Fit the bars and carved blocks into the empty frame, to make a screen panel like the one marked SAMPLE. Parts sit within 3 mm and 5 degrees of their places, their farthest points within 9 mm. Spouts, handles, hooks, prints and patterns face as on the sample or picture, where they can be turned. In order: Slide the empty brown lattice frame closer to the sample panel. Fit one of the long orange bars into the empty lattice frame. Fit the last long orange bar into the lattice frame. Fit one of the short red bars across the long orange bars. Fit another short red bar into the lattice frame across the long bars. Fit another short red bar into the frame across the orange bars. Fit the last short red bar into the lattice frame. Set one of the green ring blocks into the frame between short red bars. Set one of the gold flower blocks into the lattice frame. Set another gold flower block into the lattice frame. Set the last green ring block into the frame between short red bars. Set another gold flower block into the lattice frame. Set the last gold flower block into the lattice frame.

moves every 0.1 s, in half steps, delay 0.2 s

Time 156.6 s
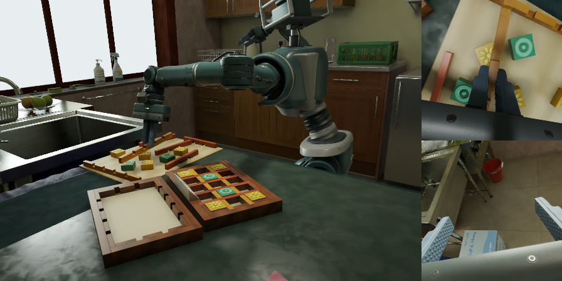C518 R539513697419551530541511591110e635535704 L448583493487595472409500542011e516523465

L519498393500464500500
L518500394500464500500
L518500394500466500500
L520500395500466500500e512502497
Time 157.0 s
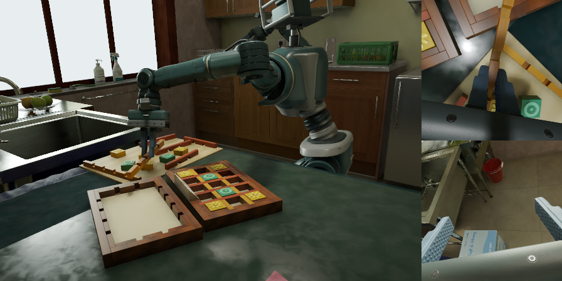C518 R539513697419551530541511591110e635535704 L451583469495595470401499516011e525516463

L520500395500464500500
L520500395500464500500
L518500396499464498500
L517502403500466500500
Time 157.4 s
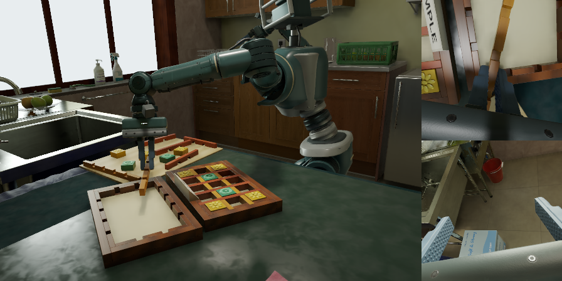C518 R539513697419551530540511591110e635535704 L455583446503595470401499489011e528516463

L515508413500470500500
L510514438500480500500
L506520466500488500500
L502514486
